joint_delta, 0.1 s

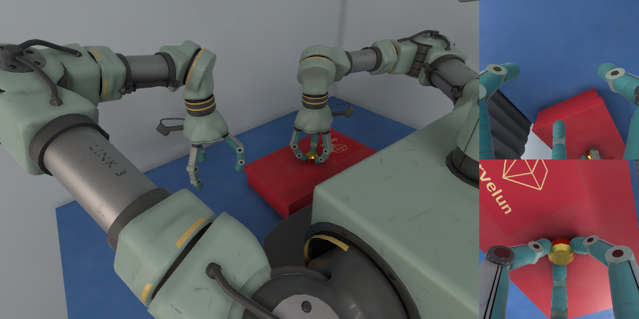R joints 93 43 -87 120 -124 115 95, 420 -180 80, 0 -1 -100, -57 82 0, 25, tips 0 -19 146, 19 12 146, -17 10 146. L joints 117 24 -111 104 -94 90 46, 463 89 138, -1 0 -100, 100 1 -1, 100, tips 0 58 147, 50 -29 147, -50 -29 147. Torso joints 260. Base. Camera -33 278 539, 71 -38 -59, -52 -85 -9

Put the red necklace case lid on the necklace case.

R493501498504495495504485t500520489i473484483m525489485 L500500500500500500500501t500500500i501500500m500500500 B500500500
